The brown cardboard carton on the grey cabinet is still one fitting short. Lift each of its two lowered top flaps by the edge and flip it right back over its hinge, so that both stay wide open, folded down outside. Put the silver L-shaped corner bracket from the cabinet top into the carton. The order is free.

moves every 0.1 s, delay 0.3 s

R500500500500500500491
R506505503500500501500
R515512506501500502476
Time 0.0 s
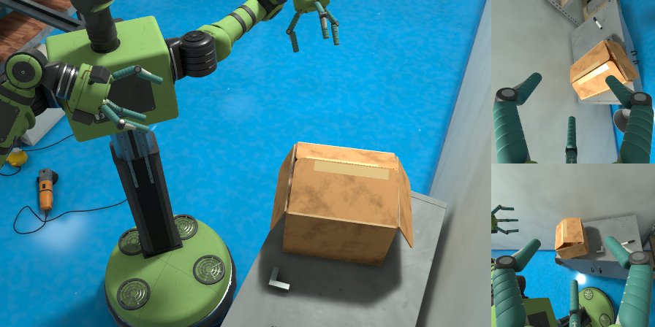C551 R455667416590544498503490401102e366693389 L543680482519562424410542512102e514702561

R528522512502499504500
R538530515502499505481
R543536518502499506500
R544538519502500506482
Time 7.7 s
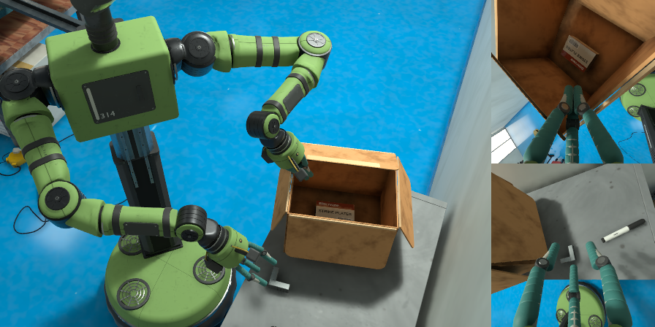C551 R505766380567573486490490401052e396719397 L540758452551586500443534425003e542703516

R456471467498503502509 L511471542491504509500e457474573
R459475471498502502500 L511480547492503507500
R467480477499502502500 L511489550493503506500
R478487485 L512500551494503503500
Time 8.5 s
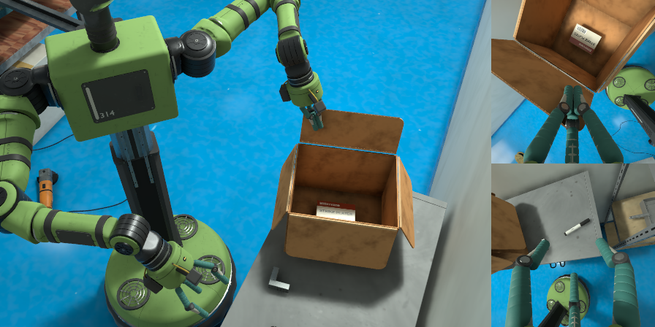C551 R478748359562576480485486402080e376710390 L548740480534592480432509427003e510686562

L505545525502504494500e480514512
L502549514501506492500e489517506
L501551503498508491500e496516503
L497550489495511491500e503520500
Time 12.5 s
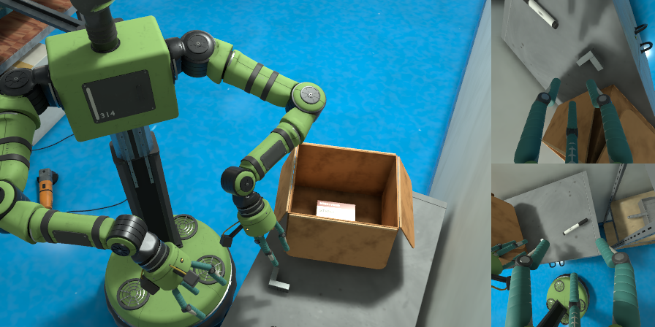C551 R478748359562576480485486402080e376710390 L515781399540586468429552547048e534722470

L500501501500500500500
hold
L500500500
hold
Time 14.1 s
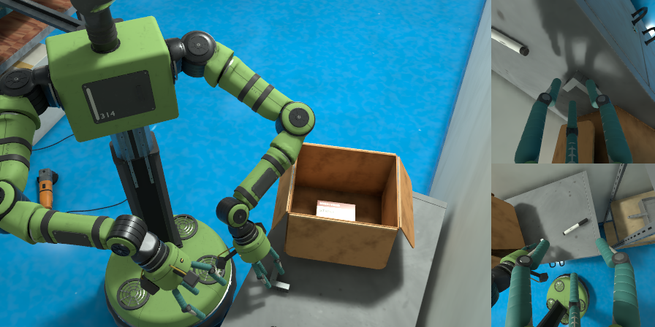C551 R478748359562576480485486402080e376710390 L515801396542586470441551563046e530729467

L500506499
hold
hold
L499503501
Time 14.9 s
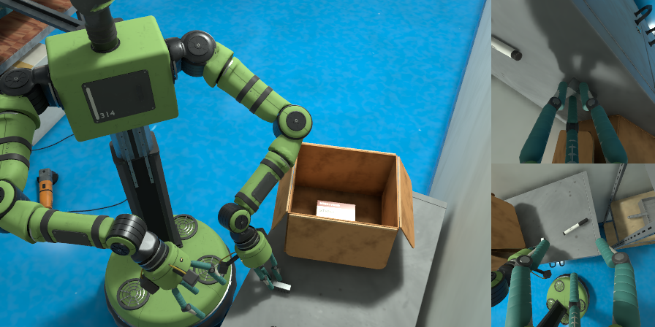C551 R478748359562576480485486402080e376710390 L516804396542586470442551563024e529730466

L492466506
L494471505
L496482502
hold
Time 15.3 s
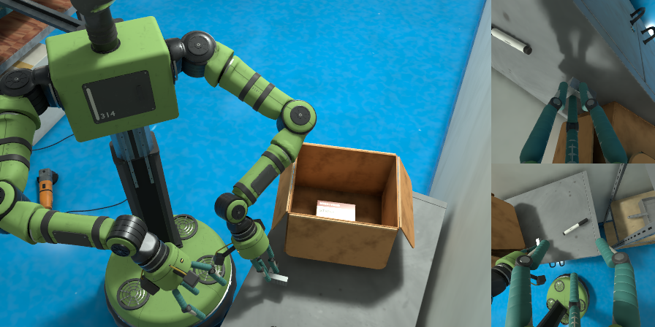C551 R478748359562576480485486402080e376710390 L513793398541586470441551563022e532726467

L500499500
hold
hold
L504487502
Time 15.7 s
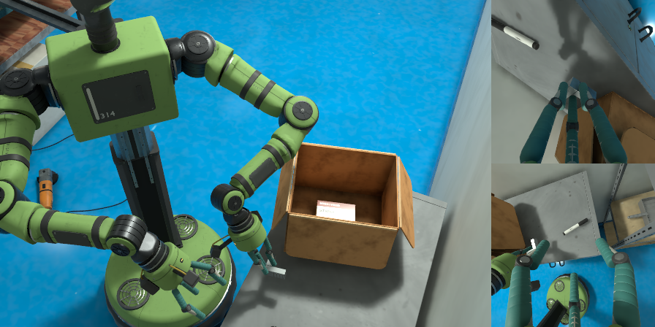C551 R478748358562576480485486402080e376710390 L512788398542586470441550563022e532724467

L509472503501501500500
L515455505502501500500
L519447507503502500500
L524443508503502500500e515468517
L528443509503503501500e515468522
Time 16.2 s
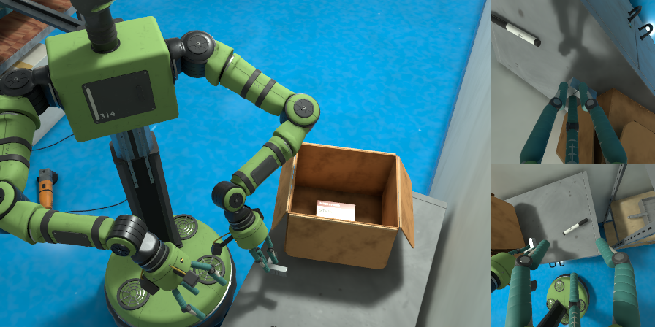C551 R478748358562576480485486402080e376710390 L514782399541586470442550564022e535720470

L534447511502503502500e514472528
L539453513501504502500e513477534
L546463518500504503500e512480541
L551472522500505504500
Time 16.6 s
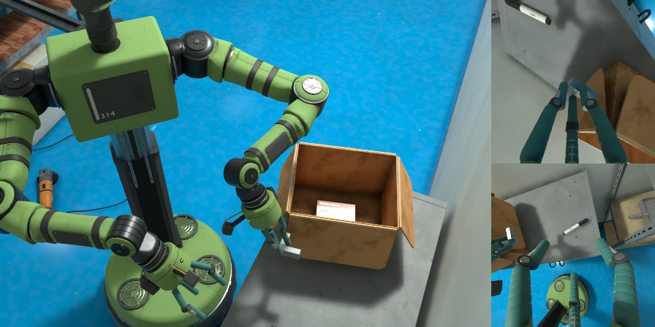C551 R478748359562576480485486402080e376710390 L523762402540587472444547568022e540709478

L554483526500505504500
L556492528500505504500
L555503529500504504500
L554512530501504504500
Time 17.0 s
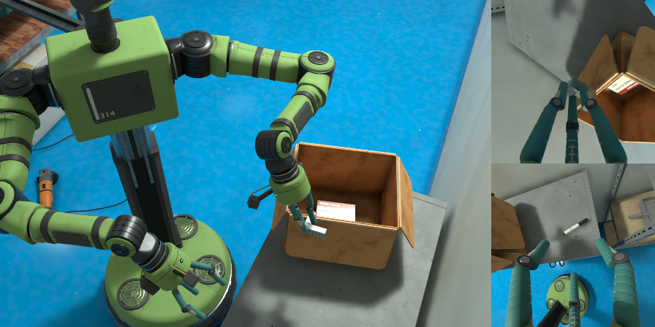C551 R478748359562576480485486402080e376710390 L540749409534589470445545571022e544703494

L550521530501504503500
L546530531502504503500
L541538531502504502500
L536544530503504501500
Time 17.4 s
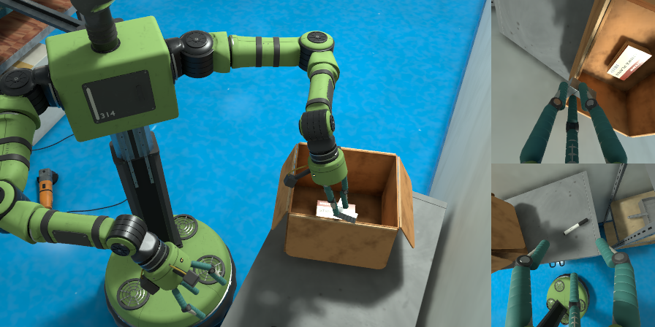C551 R478748359562576480485486402080e376710390 L560750420527591469447541574021e544702509

L530549529504504500500
L525551528505504500500
L522553528506503500500
L520553528507503499500
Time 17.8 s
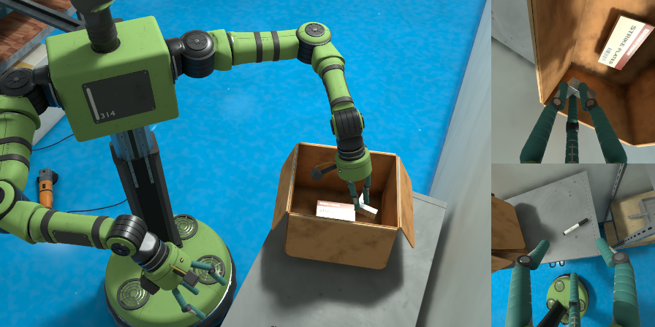C551 R478748359562576480485486402080e376710390 L574765431523593470450537578021e543703515

L518552526507502499500
L514549522506502499500
L510541515504501499500
L506534509503501499500
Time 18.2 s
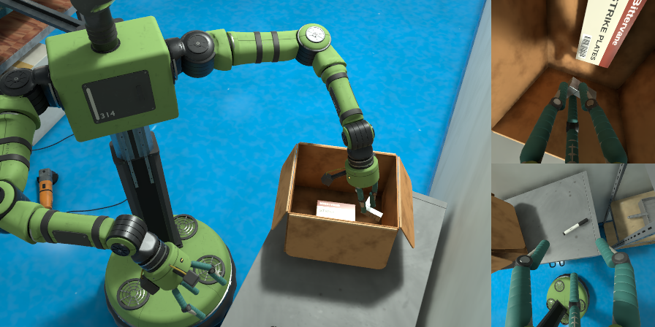C551 R478748359562576480485486402080e376710390 L582784441522595477454531583021e543706514

L503527504
L501522502501500499500
L501514500
hold
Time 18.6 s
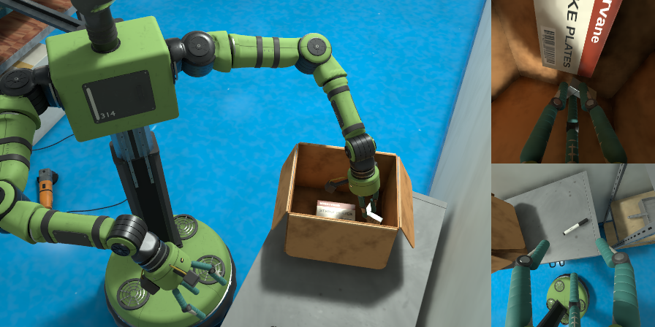C551 R478748359562576480485486402080e376710390 L586799447522596482455527585021e543710509

hold
hold
hold
L500503500500500500513
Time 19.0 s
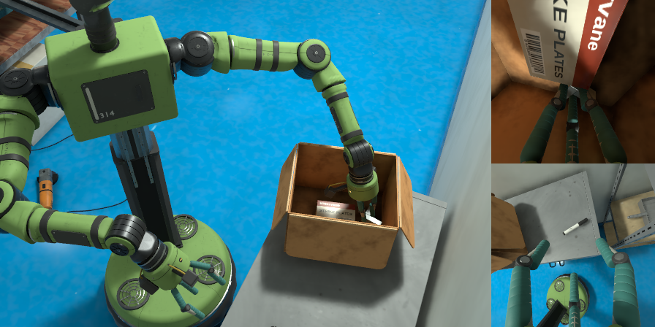C551 R478748359562576480485486402080e376710390 L586802447524595481455528585021e543711508

L500501500
hold
L500496499
L498486499
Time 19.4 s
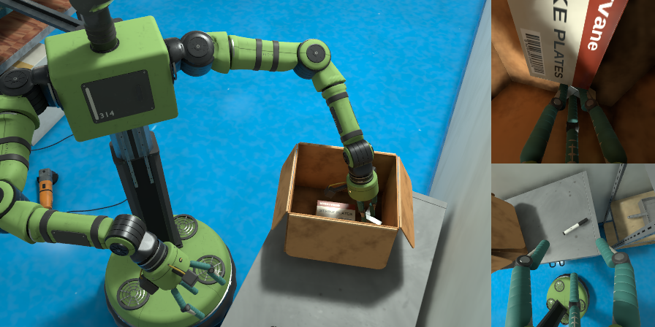C551 R478748359562576480485486402080e376710390 L586803447524595481456528585025e543712509

L496473498499500501500
L493460492498499502500
L489452485496499502500
L485448478494498501500
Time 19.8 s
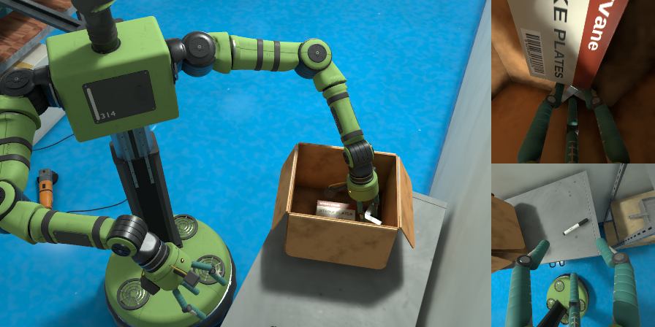C551 R478748359562576480485486402080e376710390 L586800446524595481456528585034e543710510

L483448476493498501500
L481449474494497501500
L480450474495497501500
L477451473495497500500
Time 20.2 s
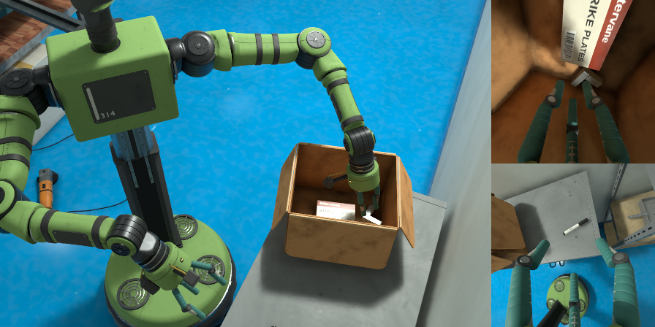C551 R478748359562576480485486402080e376710390 L582783441522594476454532583034e543705515

L475452476496497499516
L475450484495498497500
L477447494494498496535
L480445505492499495500
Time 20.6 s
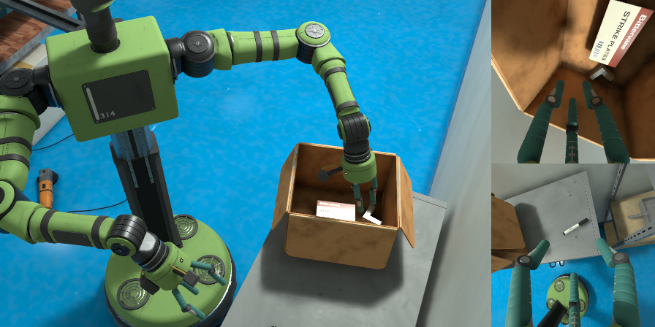C551 R478748359562576480485486402080e376710390 L574764431523593470450538578034e543703515

L482445510491500494514
L485452511492500494500
L488462509494500495500
L493477505
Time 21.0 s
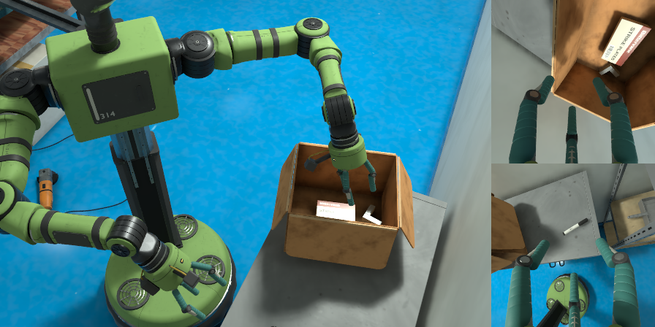C551 R478748358562576480485486402080e376710390 L566745429529588464451547574072e541699521

hold
hold
hold
hold
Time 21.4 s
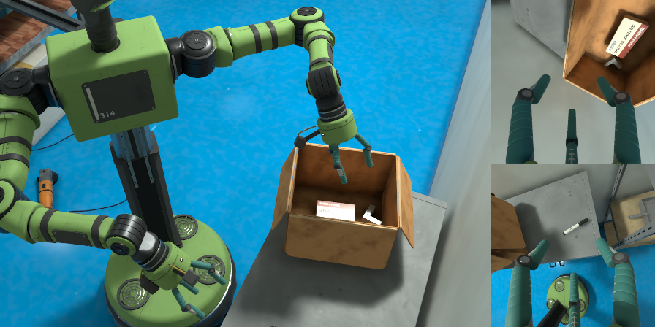C551 R478748359562576480485486402080e376710390 L562732432534584458454554570080e540697525

L500500500499500500500
hold
hold
hold
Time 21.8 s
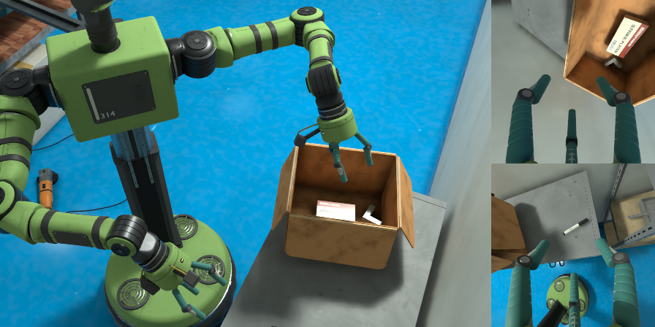C551 R478748359562576480485486402080e376710390 L562732432534584458454554570080e540697525

hold
hold
hold
hold
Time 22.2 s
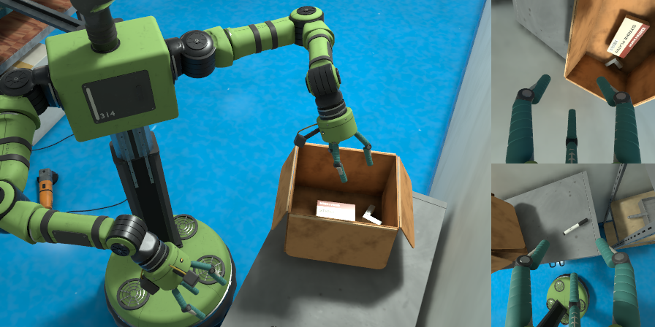C551 R478748359562576480485486402080e376710390 L562732432534584457454555570080e540697525

hold
hold
hold
hold
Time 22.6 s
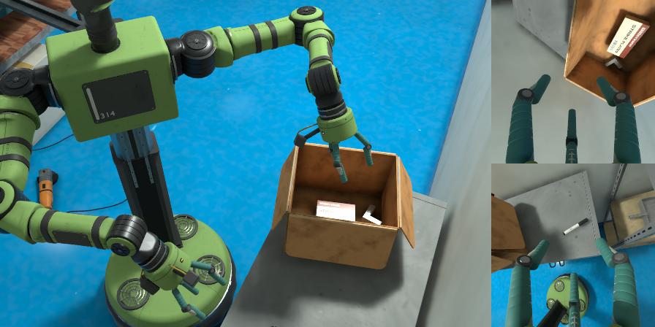C551 R478748359562576480485486402080e376710390 L562732432534584457454555570080e540697525

hold
hold
hold
hold
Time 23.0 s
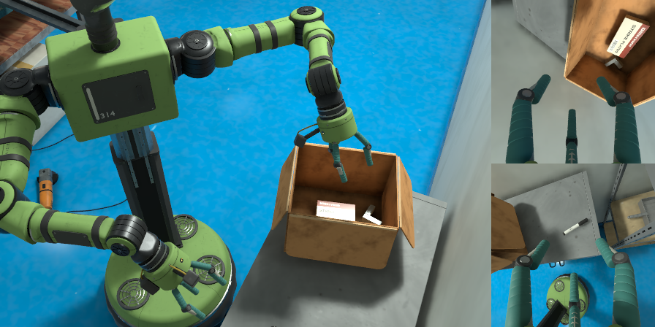C551 R478748359562576480485486402080e376710390 L562732432534584457454555570080e540697525

done
